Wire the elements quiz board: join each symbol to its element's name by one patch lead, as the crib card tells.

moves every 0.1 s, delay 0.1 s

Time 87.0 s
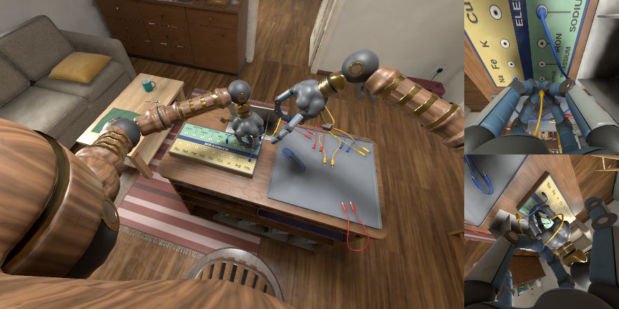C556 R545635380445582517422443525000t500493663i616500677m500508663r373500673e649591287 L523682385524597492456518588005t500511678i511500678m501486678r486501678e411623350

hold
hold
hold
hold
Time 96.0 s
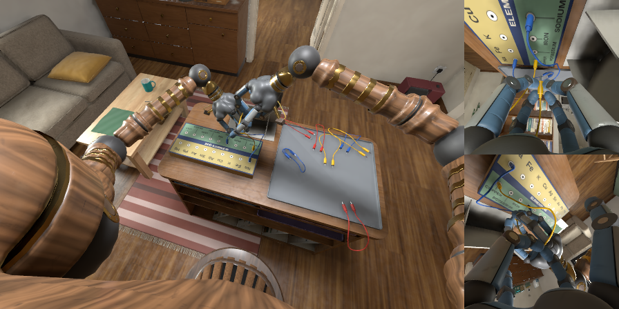C556 R510634387446582518422443525000t500493663i616500677m500508663r373500673e629587310 L513665395562574475470552580013t500515680i520499680m500482679r480500679e399631337

Li500501499m500506499r505500500
Lm500501499r505500500
Lr505500500
Lr506500500
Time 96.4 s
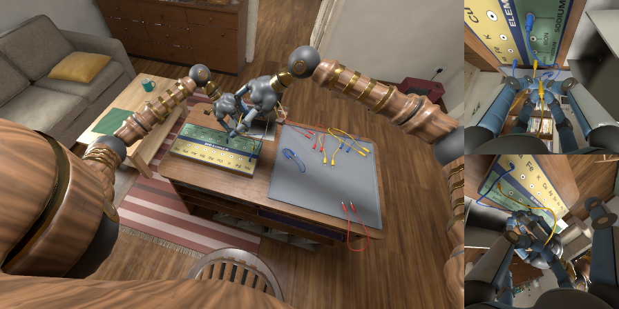C556 R510634387446582518422443525000t500493663i616500677m500508663r373500673e629587310 L513665395562574475470552580012t500516679i520500679m500485679r485500679e399631337

Lr506500500
Lr506500499
Li498500499m500501499r503500498
Lt500492496i488500494m500512494r512500492
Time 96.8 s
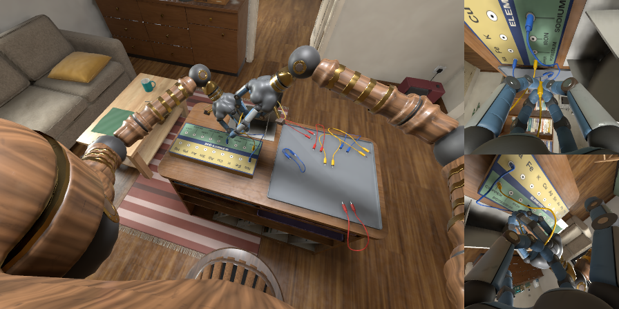C556 R510634387446582518422443525000t500493663i616500677m500508663r373500673e629587310 L513665395562574475470552580012t500516679i521500679m500484678r490500680e399631337

Lt500485491i477500487m500522487r522500485
Lt500481488i471500482m499527482r528500480
Lm499523484r526500482
Li472501482r524500482
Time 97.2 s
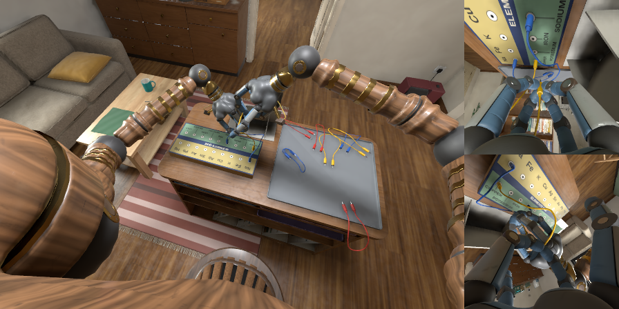C556 R510634387446582518422443525000t500493663i616500677m500508663r373500673e629587310 L513665395562574475470552580004t500513677i518499678m500489676r493500677e399631337

Lt500487492i479501487m500517489r518500487
Lt500496498i492500496m500506497r507500496
Lt500501500i501500500m500499500r499500500
Lt500501500i501500500m500499500r499500500
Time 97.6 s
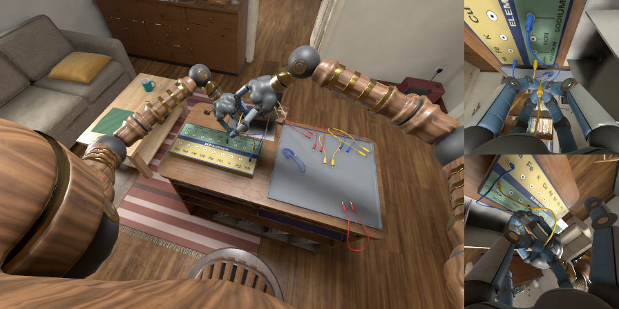C556 R510634387446582518422443525000t500493663i616500677m500508663r373500673e629587310 L513665395562574475470551580007t500514678i520499679m501488677r492500677e399631337

Lt500502500i501500500m500499500r499500500
Lt500502499i502500499m500498499r498500499
Lt500506500i505500500m500494500r492500500
Lt500513500i513500500m500485501r480500500
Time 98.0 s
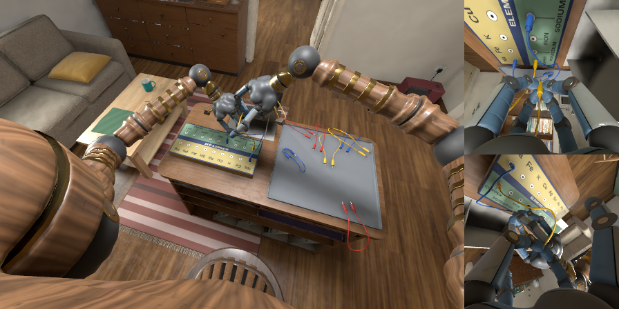C556 R510634387446582518422443525000t500493663i616500677m500508663r373500673e629587310 L513665395562574475470552580013t500517678i522499678m501485676r489500677e399631337

Lt500516501i516501500m500481502r476500501
Lt500513501r481500502
Li505500501r490500502
Li499500501m499496501
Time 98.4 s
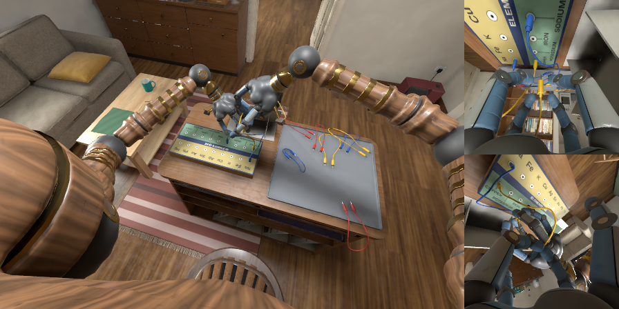C556 R510634387446582518422443525000t500493663i616500677m500508663r373500673e629587310 L513665395562574475470552580047t500534679i537500678m501467678r466500679e399631337

L499499499
L490498502i498500500
L480498505
L476499506501500499500
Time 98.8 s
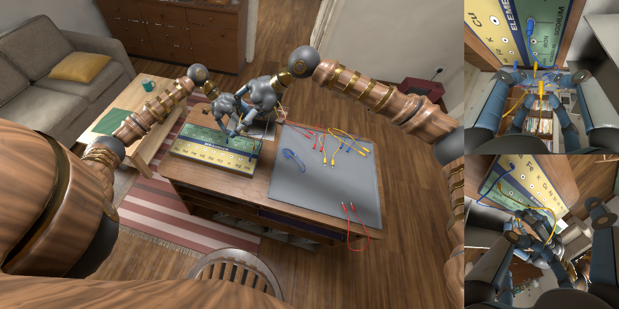C556 R510634387446582518422443525000t500493663i616500677m500508663r373500673e629587310 L508665396562575475470551580049t500534679i535500679m500466679r465500679e397631336

L478499505
L487499503
hold
hold
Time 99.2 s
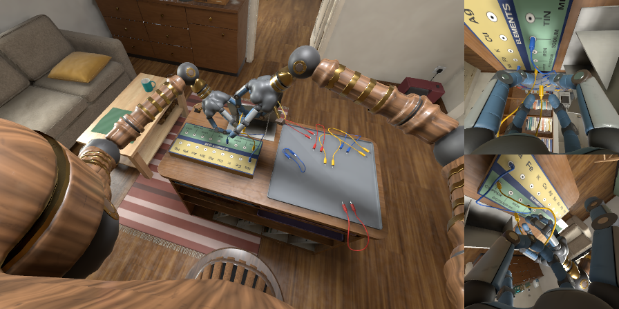C556 R510634387446582518422443525000t500493663i616500677m500508663r373500673e629587310 L502665398563574476471551581049t500534679i535500679m500466679r465500679e395631334

hold
L513499494500500504500t500497500i497500500m500503500r503500500e506493510
L525499489501500507500t500495500i494500500m500505500r505500500e511489516
L525499490501501506500t500495500r505500500
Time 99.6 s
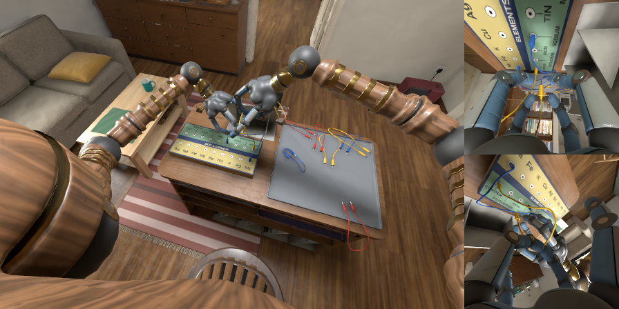C556 R510634387446582517422443525000t500493663i616500677m500508663r373500673e629587310 L508665396559577476468549581045t500532679i532500679m500468679r468500679e397629338

L518499493501500504500t500495500i494500500m500505500r506500500
L510499496501500502500t500495500i494500500m500505500r506500500
Lt500495500i494500500m500505500r506500500
Lt500495500i494500500m500505500r506500500
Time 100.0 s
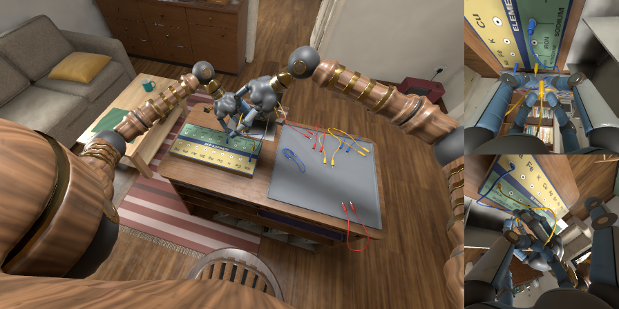C556 R510634387446582518422443525000t500493663i616500677m500508663r373500673e629588310 L512665395555580476467547582032t500525679i525500679m500474679r474500679e399628340

L500499498t500495500i494500500m500505500r506500500
Lt500495500i494500500m500505500r506500500
Lt500495500i494500500m500506500r506500500
Lt500495500i493500499m500506500r506500499
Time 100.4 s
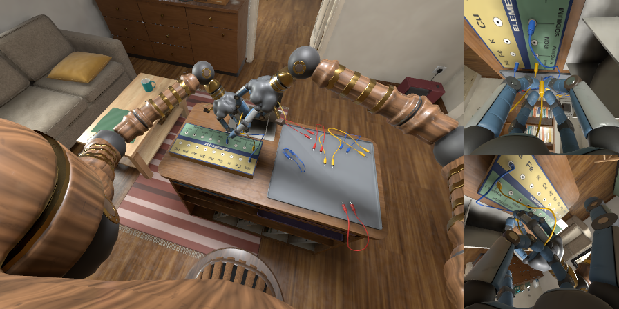C556 R510634387446582518422443525000t500493663i616500677m500508663r373500673e629588310 L512665395556580476467547582021t500519679i519500680m500479679r481500680e399628340

Lt500495500i493500499m500506500r507500499
Lt500495499i493500499m500506499r506500499
Lt500494499i499500499m500506499r501500499
Lt500499499i497500498m500502499r502500499
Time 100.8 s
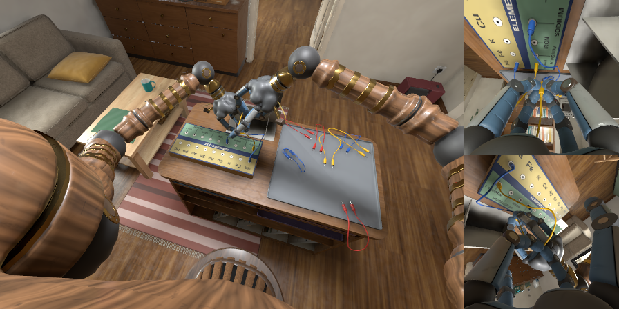C556 R510634387446582518422443525000t500493663i616500677m500508663r373500673e629588310 L512665395556580476467547582010t500515679i515499680m500485680r485500680e399628340

Lt500492496i486501492m500512493r513500493
Lt500486491i476501486m500522486r524500486
Lt500480488i470501480m500528481r530500480
Lt500481488
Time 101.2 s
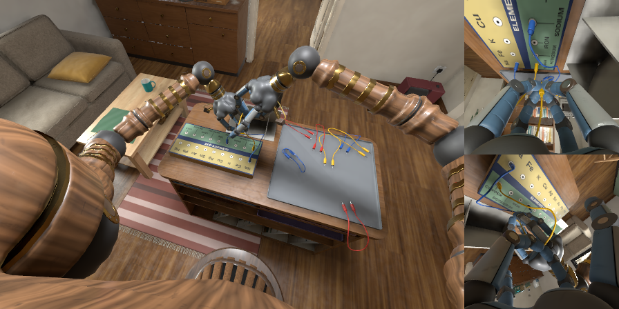C556 R510634387446582518422443525000t500493663i616500677m500508663r373500673e629588310 L512665395556580476467547582006t500513678i513500679m500487678r487501678e399628340

Lr528499481
hold
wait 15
R499498494 L497498497501500501500
R496498490 L494496494501500503500
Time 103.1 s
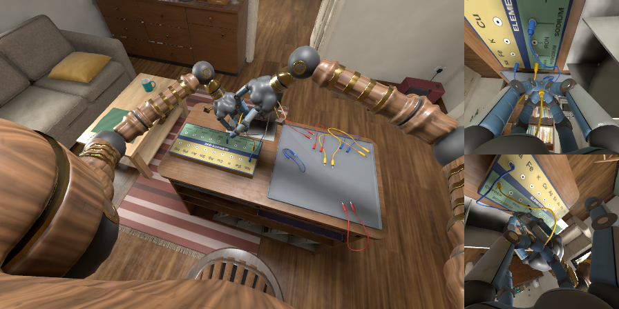C556 R509634386446582517422443525000t500493663i616500677m500508663r373500673e629588310 L512665395555580477467547582006t500513678i512500679m500487678r487501678e398628340

R493499483500500499500 L489494490502500504500
R491501478 L485493487503500505500
R489503475500500499500e500499500 L483494486503500505500
R489505475499500499500e499499501 L482496485502500505500
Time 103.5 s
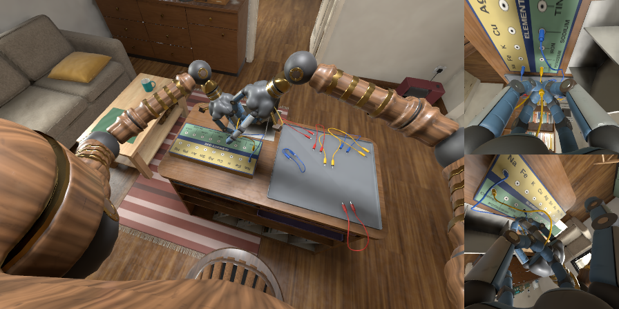C556 R505635378447583518421444525000t500493663i616500677m500508663r373500673e630587309 L505663390550584480463541583006t500513678i512500679m500487678r487501678e393627337

R489508475499499499500e498503501 L481498485502501506500
R489512475499499499500 L482499486503501506500e487493497
R489516476499500499500 L483503486503500506500e488494495
R490519477500500499500 L483506486503500506500t500482488i472502481m501525483r528498481
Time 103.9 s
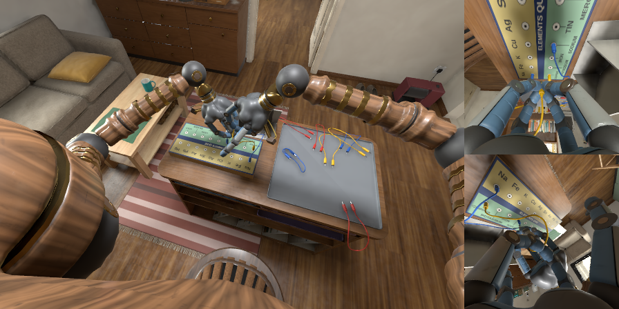C556 R500641368448584516420446526000t500493663i616500677m500508663r373500672e629589309 L496663384542589484460534585006t500513678i512500679m500487678r487501678e386625334

R491523478500499499500 L484510486502501506500
R493526480499500498500 L486513488502501506500
R495530483 L490517491503500506500
R498533486500500499500e497516496 L493519493503500506500
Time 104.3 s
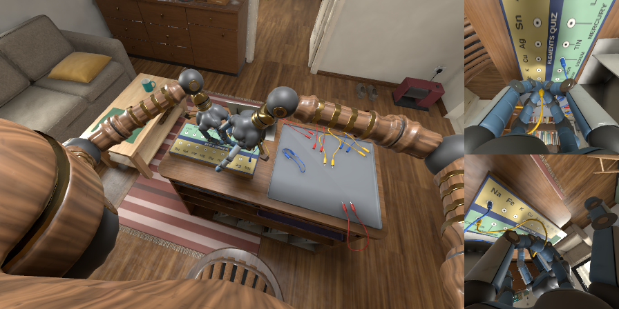C556 R497653359450585516419448526000t500493663i616500677m500508663r373500673e628596308 L490670380534593488458527587006t500513678i512500679m500487678r487500678e382626330

R501534489500499499500e499515495 L496521494503501506500
R503533492500499499500e499516494 L498521495503501506500
R504530494499500499500e499515494 L499519497502500505500
R503525496 L500515498502500504500
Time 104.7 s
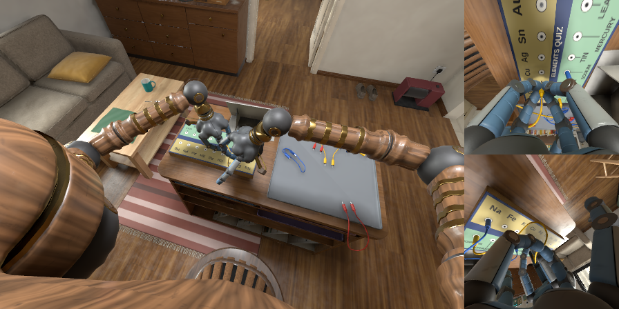C556 R497668356451586515418449526000t500493663i616500677m500508663r373500672e628603305 L488679378526596491456520588006t500513678i512500679m500487678r487500678e383627329

R502518497500500499500 L501511499502500503500
R502510498 L501506499502500502500
R501504498 L500503498
hold
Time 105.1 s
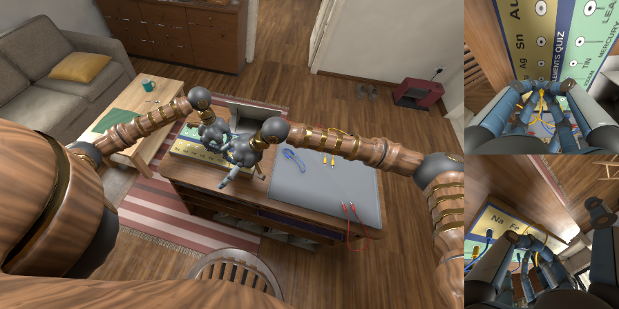C556 R498673356452586515418450526000t500493663i616500677m500508663r373500673e627606304 L488683378523597493456517588006t500513678i512500679m500487678r487500678e383628329

L501499499
hold
Rt500506496m500491494r497500498 L501499499500500502500
Rt500492503i508500497m500506503r495500496 L502499499500500507500
Rt500466514i517500491m500537514r490500493 L503499499500500512500
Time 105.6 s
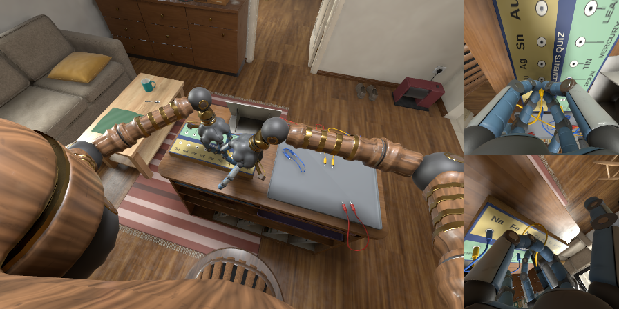C556 R498673356452587515417450526000t500493663i616500677m500508663r373500672e627606304 L488683378521598493456516588006t500513678i512500679m500487678r487500678e385626332

Rt500447515i522500487m500556515r483500487 L502499499500500509500i471500480m500527481r528500481
Rt500451511i517500489m500552512 L501501499
Rt500470502i514500489m500533503r491500492 L500502499500500501500
Rt500486500i509500492m500515500r495500496 L500502498
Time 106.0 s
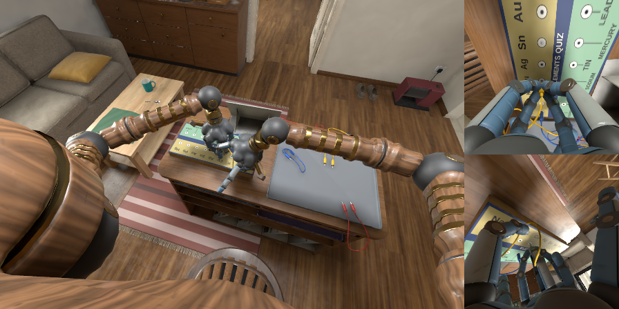C556 R498673356452587515417450526101t500440679i639500664m500560679r359500662e627606304 L488684378511599493454511588006t500513678i512499679m500487678r487501678e388624336

Rt500495499r495500496 L500503498
Rt500497500i503500497r497500497 L500504499
R501499499r496500496 L500504499
R501497499r498500498
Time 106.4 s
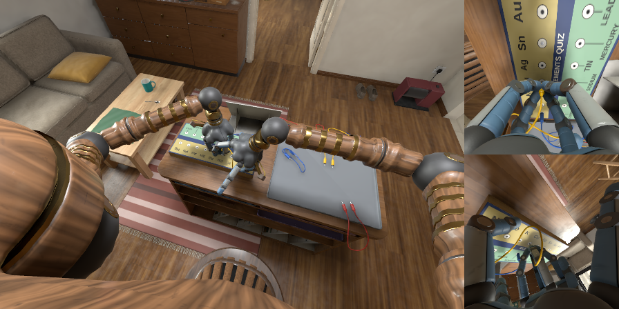C556 R498673356452587515417450526119t500431679i641500662m500569679r356500659e627606305 L488685379511599493454511588006t500513678i512499679m499487678r487501678e388624336

R500494499i503500497
R500491499i503500497
R500487498i503500497
R501485498i503500497
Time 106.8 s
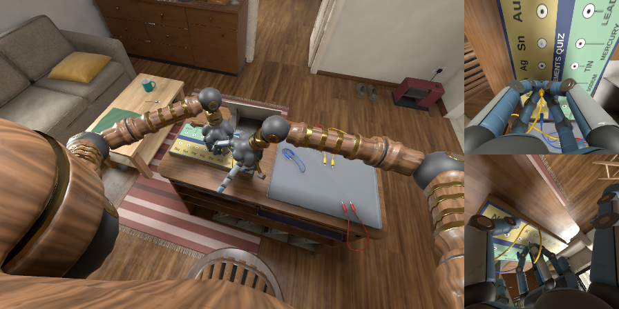C556 R498670356452587515417450526119t500430679i639500664m500569679r354500657e628604305 L488685378511599493454511588006t500513678i512499679m499487678r487501678e388624336

R501487499
R500490499i505500496
R500494499
hold
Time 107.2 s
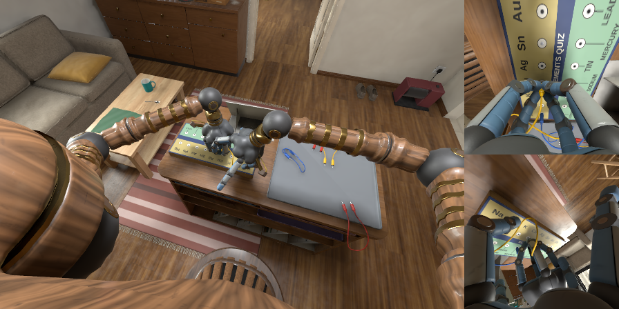C556 R498665356452587515417450526119t500430679i638500664m500569679r354500657e628602306 L488685378511599493454511588006t500513678i512499679m499487678r487501678e388624336

Ri505500496
Ri504500496
L500501499500500500500t500479486i467501476m501531478r532499477
R500494499i504500496e500493503 L499504499501500498500t500476483i463501471m501535473r536499472
R500487499 L499507498502500497500t500475482i462501470m501536472r537499471
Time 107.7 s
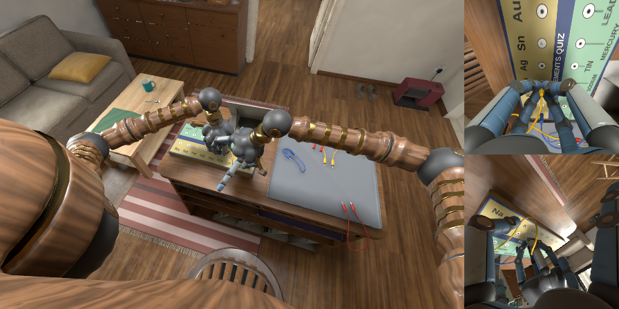C556 R498665356452587515417450526119t500430679i642500661m500569679r354500657e628601306 L488685379511599493454511588005t500512678i512499678m499487678r487501678e387625335

R501476498 L499508498502500498500
R501467498 L500509498
R503459499 L501509499
R505454499500500500500e505473505 L501506499
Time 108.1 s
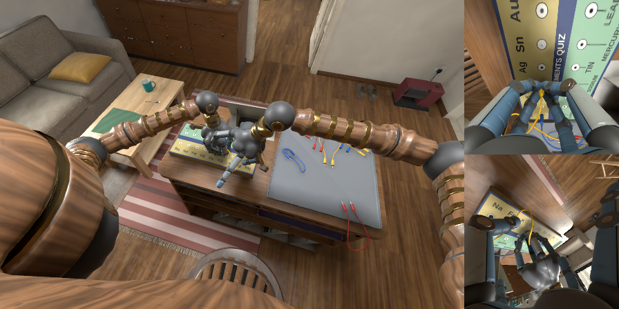C556 R498653356452587515417450526119t500430679i643500661m500569679r354500657e629594308 L488688379514599495455511588005t500512678i512499678m499487678r488501678e387627333

R512453499e510470501 L500501499
R521457500 L500499499
R533467501499498497500i505500496
R543477503498496494500
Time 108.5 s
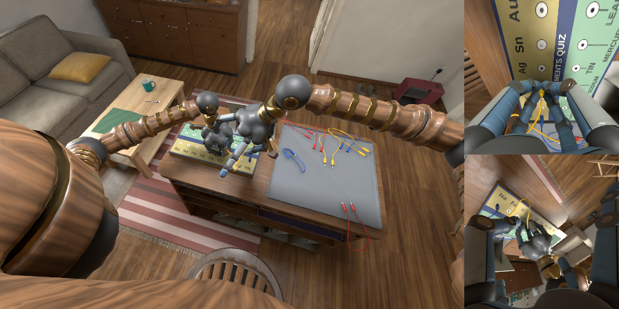C556 R505634356453587515417451526119t500430679i643500661m500569679r354500657e636582306 L488688378514599495455511588005t500512678i512499678m499487678r488501678e387626333

R547487505497494492500i503500497e518480487
R549494506496494491500e514481489
R549498508496494491500e512483490
R549501509497494490500e509485492
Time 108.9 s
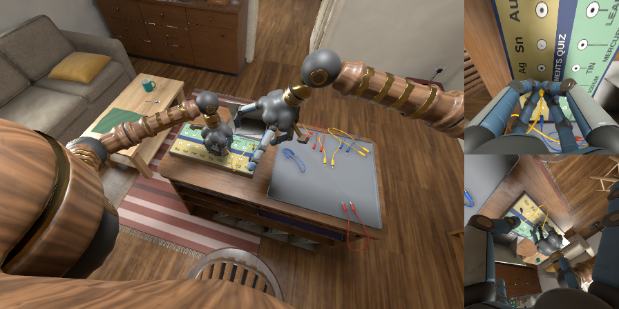C556 R526629358463592508410462521119t500430679i646500657m500569679r354500657e643573300 L488688378514599495455511588005t500512678i512499678m499487678r488501678e386626333

R550504510497494490500e506486494
R549504510497493490500e505487495
R549505510497494490500e504488496
R548506510497494489500e503487498
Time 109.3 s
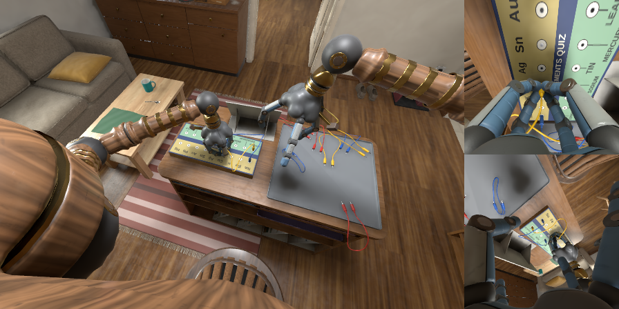C556 R548631363476597501404476512119t500430679i646500657m500569679r354500657e647568296 L488688378514599495455511588005t500512678i512499678m499487678r488501678e386627333

R548507511497494489500e501488500 Le501498503
R548506512497494490500e500490500
R548507511497494490500e499489501
R548509511497494489500
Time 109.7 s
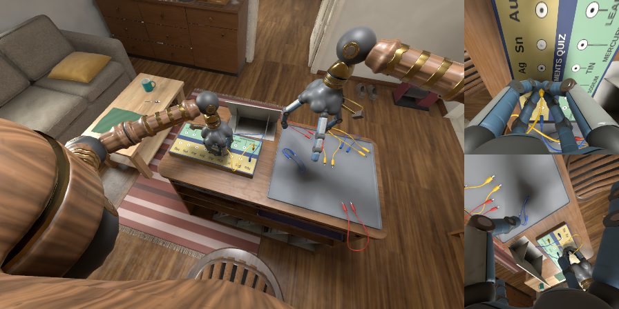C556 R570634368490599494401490504119t500430679i646500657m500569679r354500657e648563295 L488688378514599495455511588005t500512678i512499678m499487678r488501678e386626333

R547507512497494489500
R545507512497494489500
R540507511497494490500e493492508
R534506509498495490500e493493508
